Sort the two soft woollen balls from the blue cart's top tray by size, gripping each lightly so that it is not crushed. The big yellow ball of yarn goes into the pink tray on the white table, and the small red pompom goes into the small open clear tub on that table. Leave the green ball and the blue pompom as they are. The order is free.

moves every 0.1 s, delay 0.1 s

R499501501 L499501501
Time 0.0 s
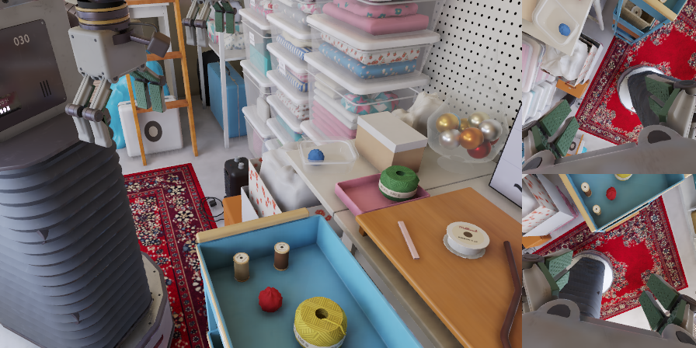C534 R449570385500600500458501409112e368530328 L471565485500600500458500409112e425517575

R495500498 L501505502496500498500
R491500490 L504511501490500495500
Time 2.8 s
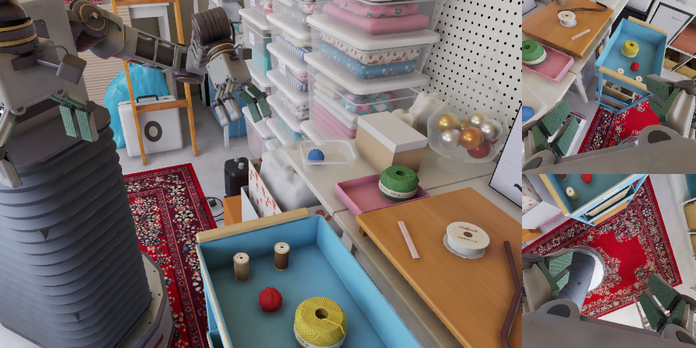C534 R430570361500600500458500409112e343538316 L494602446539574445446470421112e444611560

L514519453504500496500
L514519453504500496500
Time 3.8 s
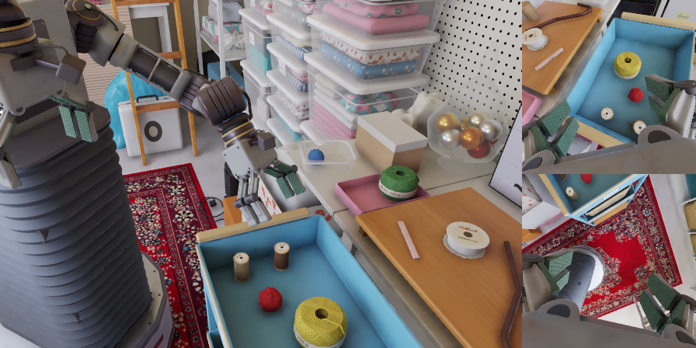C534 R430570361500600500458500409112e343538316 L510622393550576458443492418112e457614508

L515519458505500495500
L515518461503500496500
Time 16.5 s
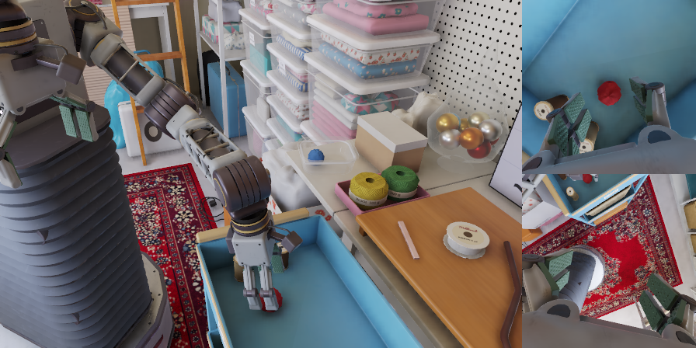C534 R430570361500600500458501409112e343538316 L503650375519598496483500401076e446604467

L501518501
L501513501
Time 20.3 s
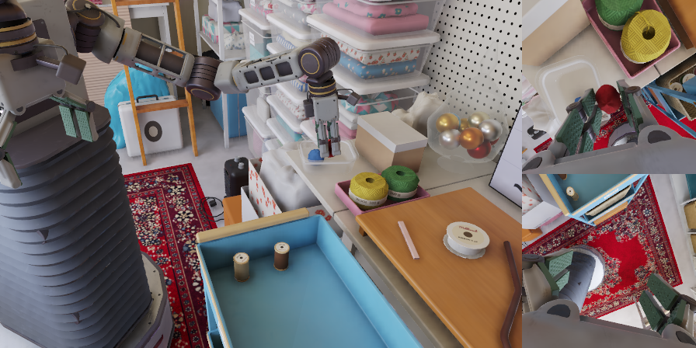C534 R430570361500600500458501409112e343538316 L545628476519598500503499400038e459607534

L514508536
L512509530
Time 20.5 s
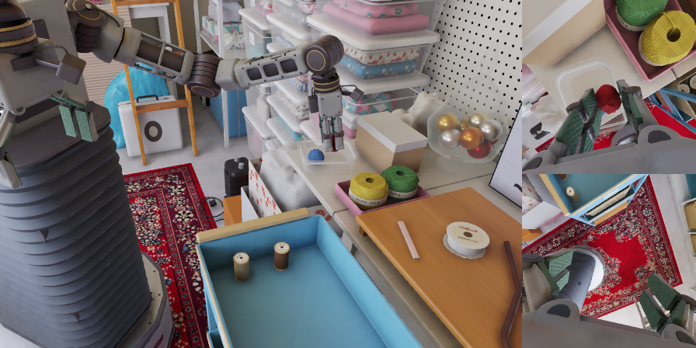C534 R430570361500600500458501409112e343538316 L548629483519598500504499400038e458607535

L509509522
L506506515e501495506
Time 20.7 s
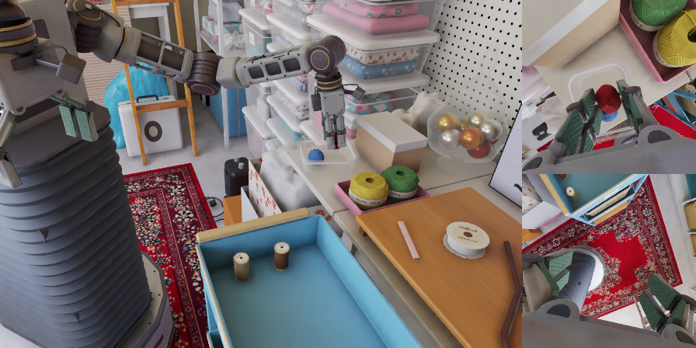C534 R430570361500600500458501409112e343538316 L550631489519598500503499400038e458607538

L502504508
hold
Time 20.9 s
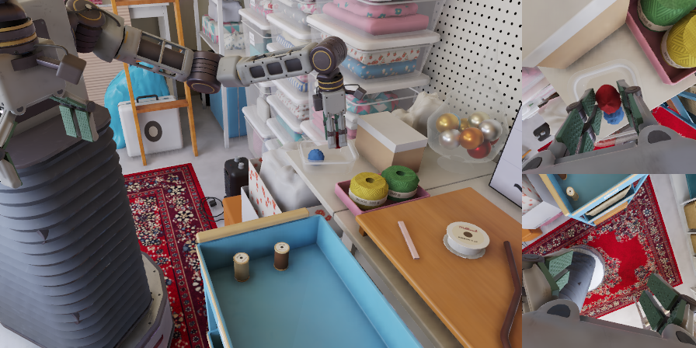C534 R430570361500600500458500409112e343538316 L551632491519598500504500400038e457606540

hold
hold
L500508502500499500500
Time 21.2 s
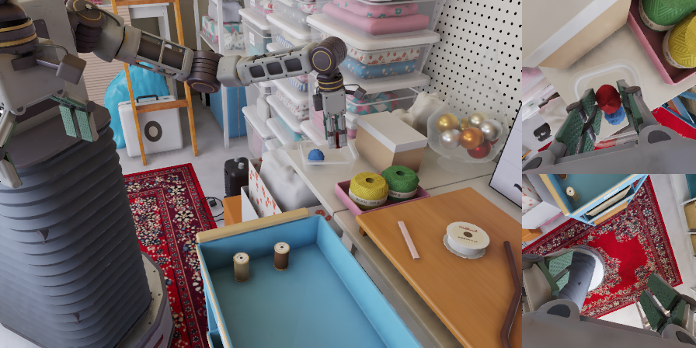C534 R430570361500600500458500409112e343538316 L551632491519598500504500400038e457606540

L500516504
L500522504500499500500
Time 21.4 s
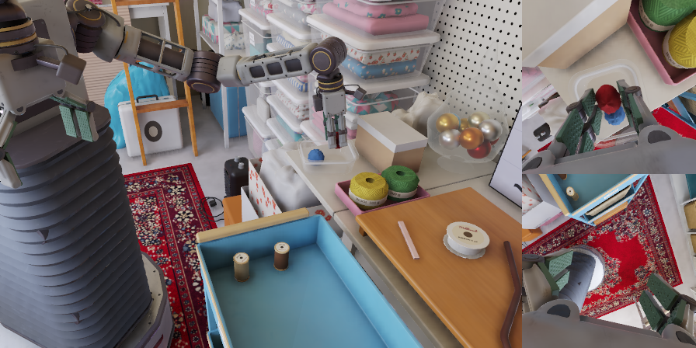C534 R430570361500600500458501409112e343538316 L551633491519598500504500400038e457606540

L500523503
L500521501
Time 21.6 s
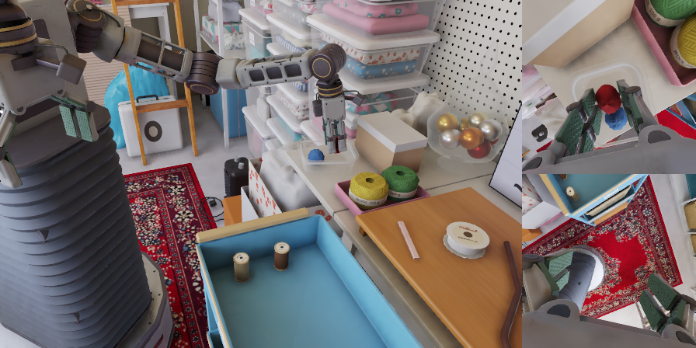C534 R430570361500600500458500409112e343538316 L552639492519598501505500400038e456608541

L499518501
L499514501
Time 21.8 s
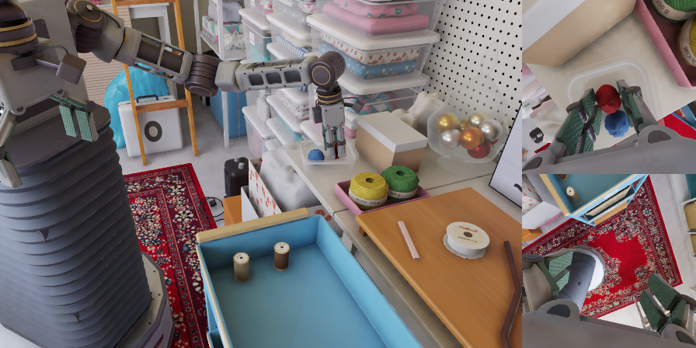C534 R430570361500600500458500409112e343538316 L552643492519598501505500400038e455609541

L499511501500500499516
hold
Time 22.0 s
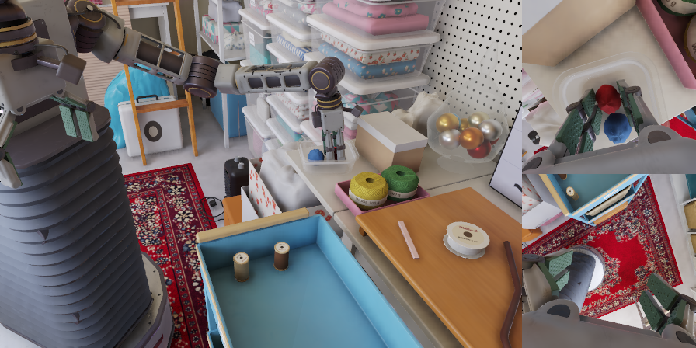C534 R430570361500600500458500409112e343538316 L552646492519598501505500400038e455610541

L499502500500500500500
hold
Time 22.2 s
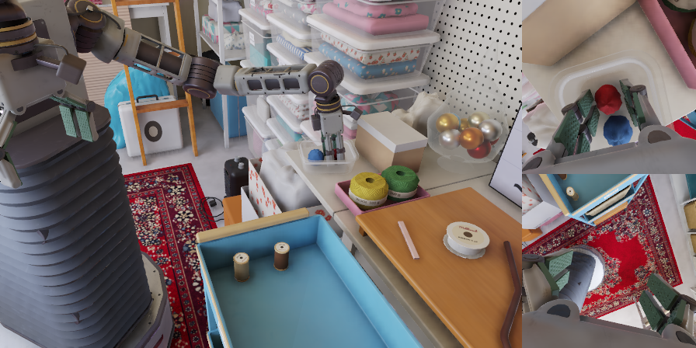C534 R430570361500600500458500409112e343538316 L552647492519598501505500400054e454611541

hold
hold
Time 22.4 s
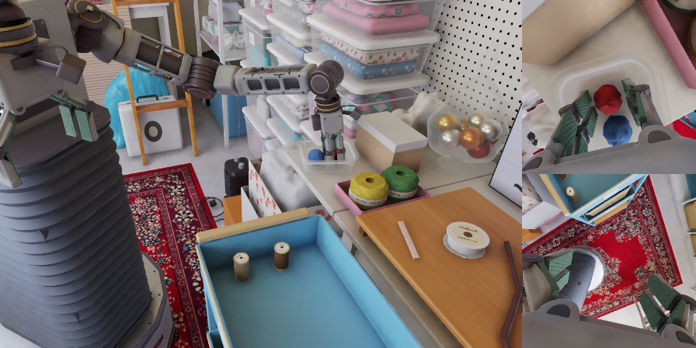C534 R430570361500600500458500409112e343538316 L552647492519598501505500400054e454611541

L499492501
L500482501
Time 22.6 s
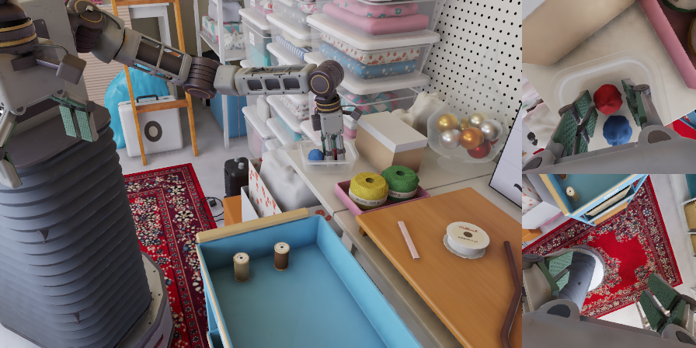C534 R430570361500600500458500409112e343538316 L552646492519598501505500400054e455610541

L500470501
L499462501
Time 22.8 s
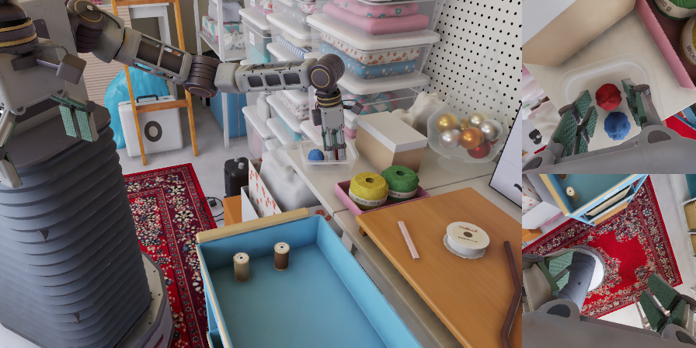C534 R430570361500600500458500409112e343538316 L552640492519598501505500400054e456609541

L495455502
L489454502500500500540
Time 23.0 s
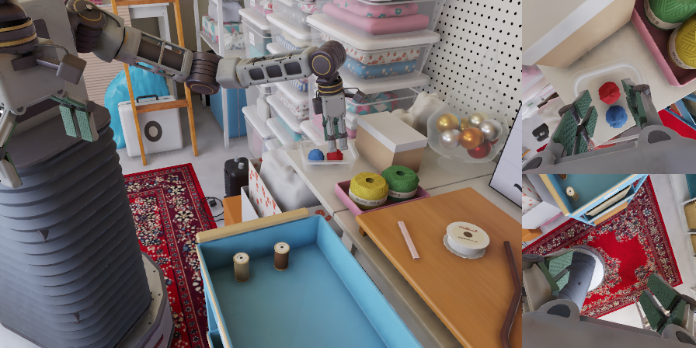C534 R430570361500600500458500409112e343538316 L551630492519598501505500400054e457606541

L481459504500500500540
L476465504500500500540e501487515
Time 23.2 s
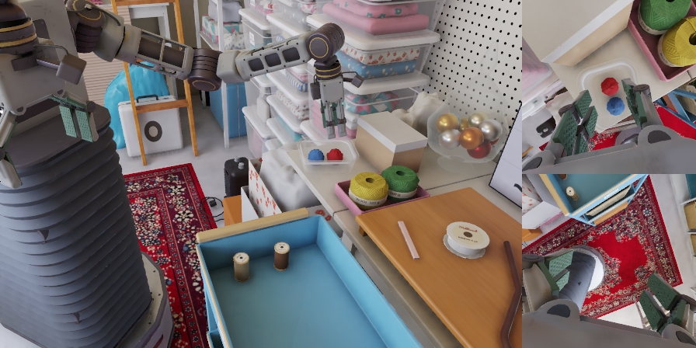C534 R430570361500600500458500409112e343538316 L548622492520598501505500400056e458605542

L476473505500500501540e500484520
L478480505500500501533e499484519
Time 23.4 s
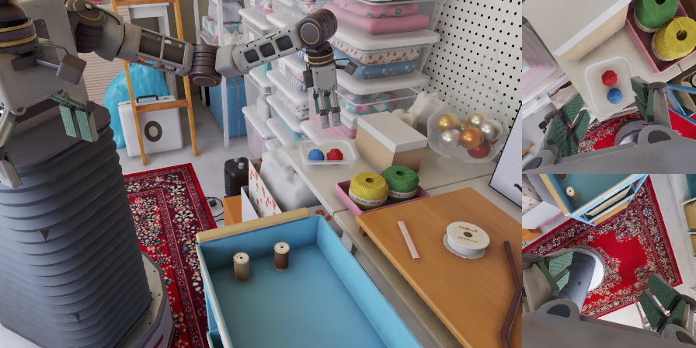C534 R430570361500600500458501409112e343538316 L542614494520598501505500400098e457601548

L483488503e499488513
L489492502e500490508
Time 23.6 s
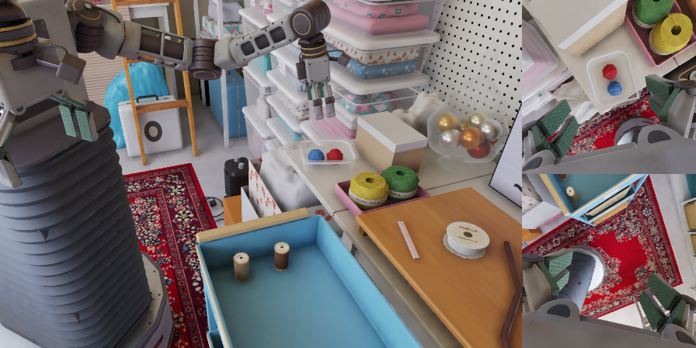C534 R430570361500600500458501409112e343538316 L539611494520598501505500400112e457600550

hold
L498500501
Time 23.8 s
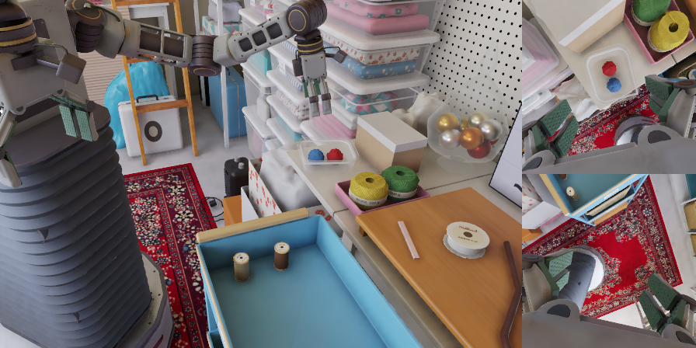C534 R430570361500600500458500409112e343538316 L537610494519598501505500400112e456597553

hold
hold
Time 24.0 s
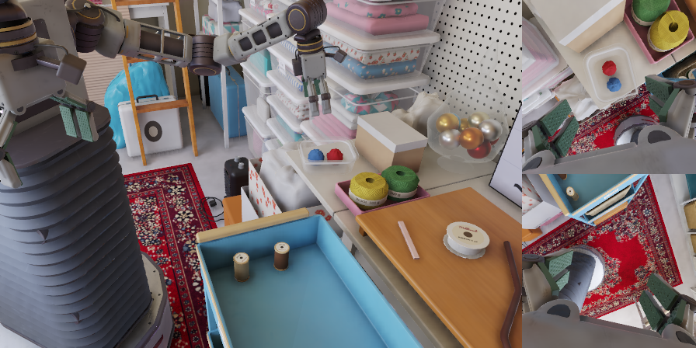C534 R430570361500600500458500409112e343538316 L537610494519598501505500400112e456597553

hold
hold
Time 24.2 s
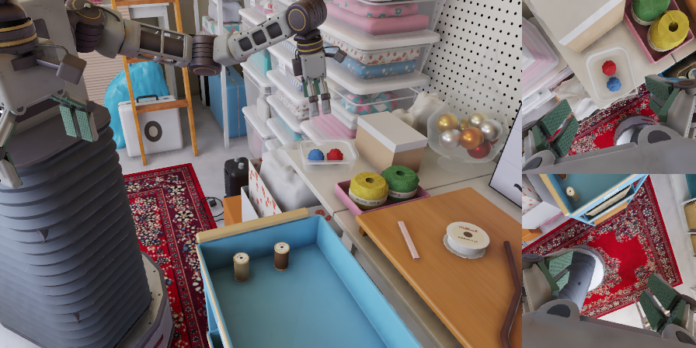C534 R430570361500600500458500409112e343538316 L537610494519598501505500400112e456597553

hold
hold
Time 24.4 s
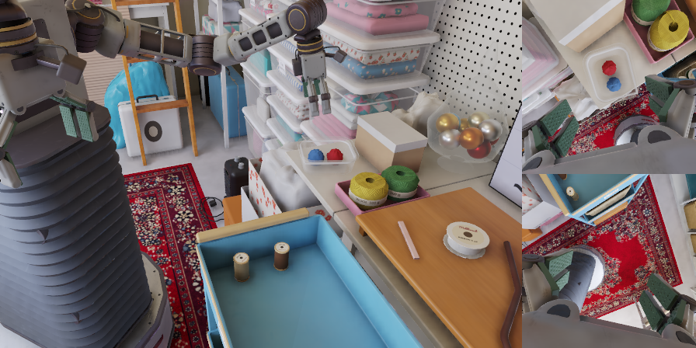C534 R430570361500600500458500409112e343538316 L537610494519598501505500400112e456597553

hold
hold
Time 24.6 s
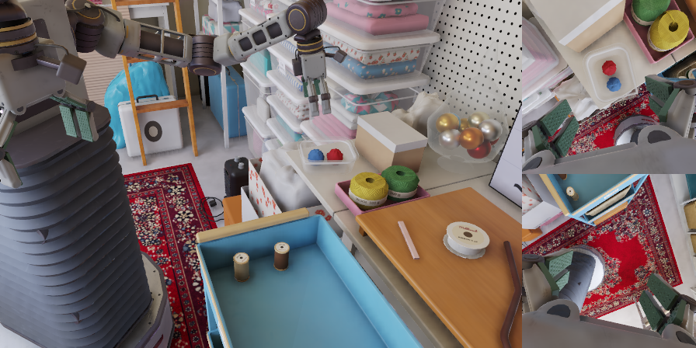C534 R430570361500600500458500409112e343538316 L537610494519598501505500400112e456597553

done
